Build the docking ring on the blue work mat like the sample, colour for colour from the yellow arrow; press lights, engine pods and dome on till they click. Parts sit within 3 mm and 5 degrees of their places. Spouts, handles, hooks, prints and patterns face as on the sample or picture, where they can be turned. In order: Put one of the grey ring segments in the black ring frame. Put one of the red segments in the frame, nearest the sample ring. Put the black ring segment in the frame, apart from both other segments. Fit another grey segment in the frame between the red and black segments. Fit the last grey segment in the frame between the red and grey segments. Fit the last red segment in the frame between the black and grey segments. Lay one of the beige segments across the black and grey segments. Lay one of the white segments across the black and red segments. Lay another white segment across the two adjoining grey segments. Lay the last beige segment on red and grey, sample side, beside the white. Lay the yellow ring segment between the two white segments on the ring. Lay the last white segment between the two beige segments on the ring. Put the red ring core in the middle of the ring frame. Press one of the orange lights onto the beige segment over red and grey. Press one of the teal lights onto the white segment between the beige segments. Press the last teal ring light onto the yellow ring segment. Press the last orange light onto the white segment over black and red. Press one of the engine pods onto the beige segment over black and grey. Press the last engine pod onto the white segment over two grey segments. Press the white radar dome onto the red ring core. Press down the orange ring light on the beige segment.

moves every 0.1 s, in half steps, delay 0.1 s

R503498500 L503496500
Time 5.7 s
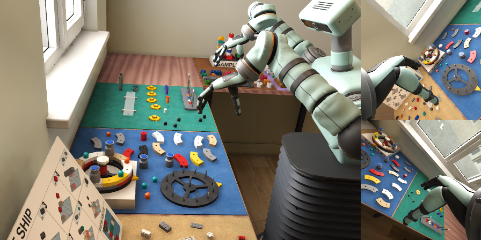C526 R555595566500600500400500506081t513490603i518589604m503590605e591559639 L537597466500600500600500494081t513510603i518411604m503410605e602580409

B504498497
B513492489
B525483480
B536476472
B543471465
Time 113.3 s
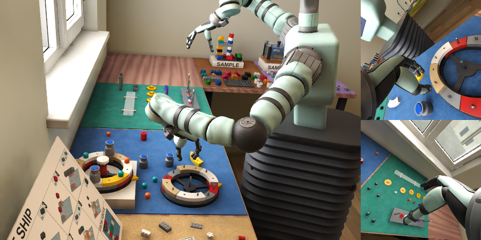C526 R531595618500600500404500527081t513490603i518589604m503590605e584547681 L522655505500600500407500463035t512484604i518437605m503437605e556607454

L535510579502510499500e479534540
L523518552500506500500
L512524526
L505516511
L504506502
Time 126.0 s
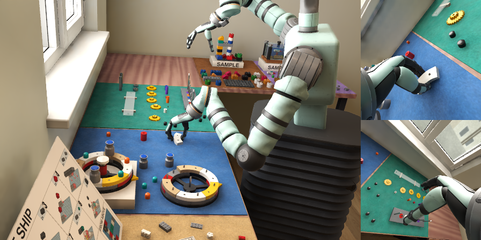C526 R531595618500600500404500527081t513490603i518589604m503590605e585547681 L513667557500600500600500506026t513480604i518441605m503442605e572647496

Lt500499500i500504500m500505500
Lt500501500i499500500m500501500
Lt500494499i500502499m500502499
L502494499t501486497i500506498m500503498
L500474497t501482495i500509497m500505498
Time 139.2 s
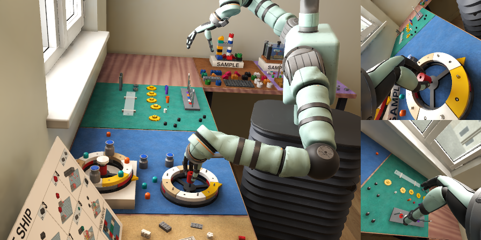C526 R531595618500600500404500527081t513490603i518589604m503590605e584547681 L524659480501600502533502406016t513475604i518446605m503447605e600616443

L503516500t502490498i499507498m500504499
L503510500t501497499i500502499m500501499
Lt500501500i500499500m500499500
Lt500501500i500499500m500499500
Lt500502500i500499500m500498500
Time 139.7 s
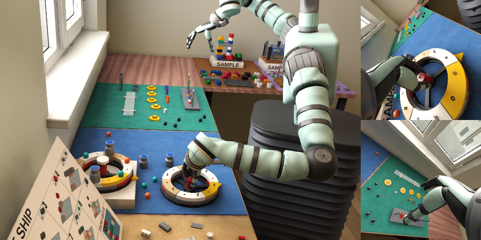C526 R531595618500600500404500527081t513490603i518589604m503590605e584547681 L524663480501600502533502406018t513476604i518445605m503446605e600618444

Lt500502500i500498500m500498500
L500494500t500506500i500494500m500493500
L497474500t500506500i500494500m500493500e492494496
L490454497e485482489
L465452486498500501500e460474489
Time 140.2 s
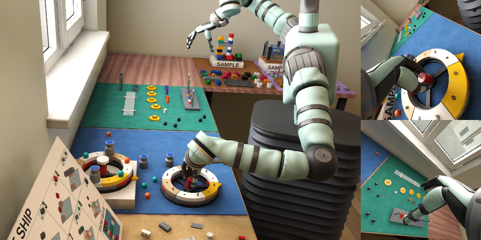C526 R531595618500600500404500526081t513490603i518589604m503590605e584547681 L524661480501600502533502406029t513481604i518439605m503440606e600618444

L437460471t500497500i500503500m500503500e435476495
L417476464t500495500i499502500m500502500e419484504
L409492460498500501500t501491499i499504499m500503499e410494516
L409500460t500499500i500501500m500501500
L418508465497500502500t500496499i500504499m500503499
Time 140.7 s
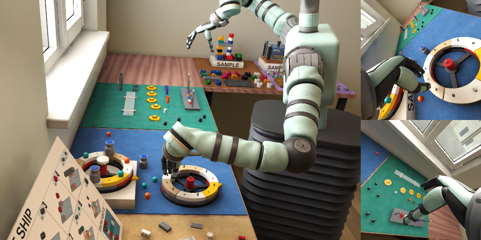C526 R531595618500600500404500527081t513490603i518589604m503590605e584547681 L506654471501600502533501406026t513478604i518440605m503440605e582612444

L446520477t500503500i500501500m500501500
L476526490
L493518497t500503501i500499501
L500506500
hold
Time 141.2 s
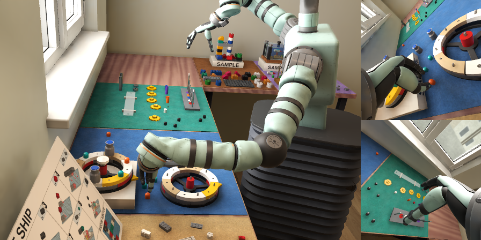C526 R531595618500600500404500526081t513490603i518589604m503590605e585547681 L493659466501600501533500405025t513479604i518442605m503442605e569614450

hold
hold
L501510502
L502524503t500496500i500503500m500502500
L504526502500498503500t500494500i500505500m500504500
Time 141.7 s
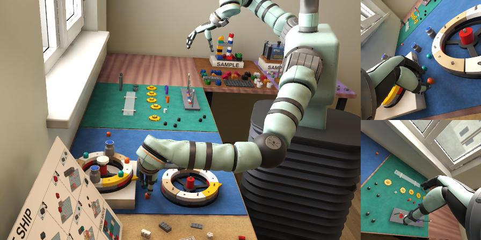C526 R531595618500600500404500527081t513490603i518589604m503590605e585547681 L492662466501600500533500405025t513479605i518442605m503442605e569615450

L504522502t500494500i500506500m500505500
L503512500t500495500i500506500m500505500
Lt500495500i500506500m500505500
Lt500497500m500505500
L502496503t500500499i500501499m500505500
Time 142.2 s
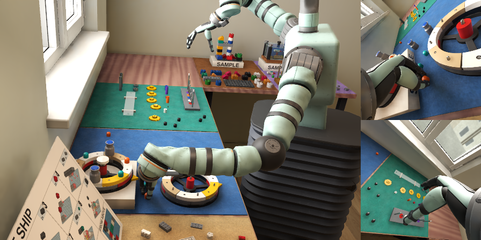C526 R531595618500600500404500526081t513490603i518589604m503590605e585547681 L493666466499600500534500406012t513473605i518449606m503449605e570617452

Lt500500499i500500499m500505500
Lm500505500
Lt500494499i500504499m500500499
Lt501489497i500507498m501500498
L503492500m501500499
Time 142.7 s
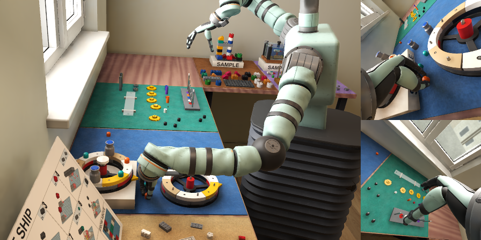C526 R531595618500600500404500527081t513490603i518589604m503590605e585547681 L493666466499600500534500406010t513473605i518450605m503452605e570617452

L506478501m500502499
L511462502i499507498m500503499
L531452502
L552450504
L568458505502502499500t501490498i499508498m500503499
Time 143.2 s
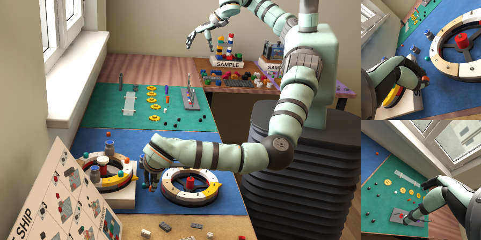C526 R531595618500600500404500526081t513490603i518589604m503590605e585547681 L497658466499600500534500406009t513472604i518450605m503452605e574614448

L571472506t501489497m500504498
L552490504t501487496i499509497
L531504502
L517506503t501490497i500508497m501503499
hold
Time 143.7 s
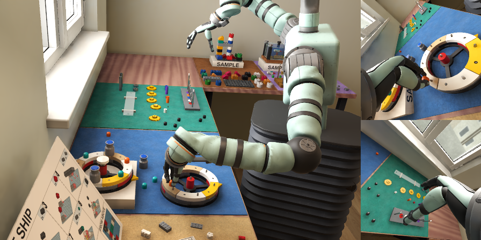C526 R531595618500600500404500527081t513490603i518589604m503590605e585547681 L510655467500600500533500406008t513472604i518450606m503452605e587611442

hold
hold
hold
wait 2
L504500499502500499500
L506502498
